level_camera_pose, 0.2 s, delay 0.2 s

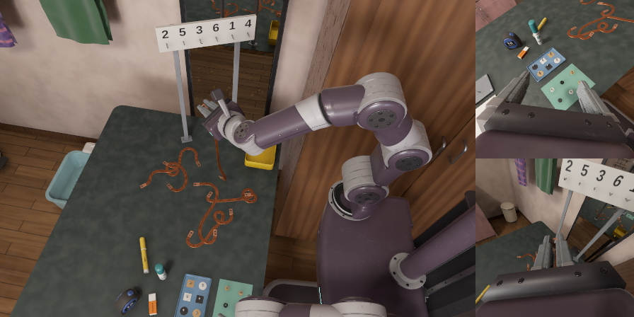R -56 717 653, -51 40 76, 70 -33 64, 12. L 44 1049 203, -60 64 49, 78 32 54, 94. Camera 1181, 4 83 56, 100 -4 0
R486679413449540576570467564012 L511762301440564549578532554094

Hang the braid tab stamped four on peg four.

R481669425458520589585474546000
